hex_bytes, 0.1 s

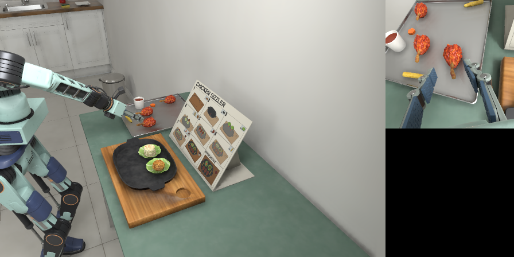R -280 721 1257, 46 68 58, 79 0 -62, 58. Base. Camera 807, 0 53 85, 100 1 0

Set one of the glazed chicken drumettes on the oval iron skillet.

800800800800800800945800800800
